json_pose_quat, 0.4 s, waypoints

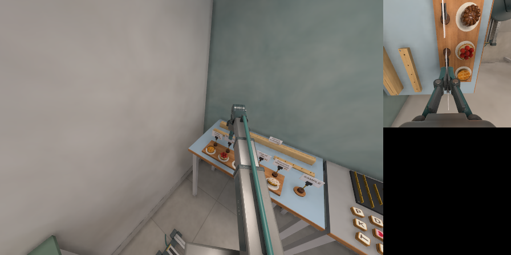R 749 -12 168, 0 0 -100, -86 51 0, 0. Base. Camera 40 181 795, 78 10 -62, 13 -99 0
{"arm": {"position": [0.749, -0.012, 0.168], "rotation": [0.002, -0.494, 0.869, -0.001], "gripper": 0.000}, "base": [0.000, 0.000, 0.000]}

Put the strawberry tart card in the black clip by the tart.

{"arm": {"position": [0.749, -0.014, 0.180]}}
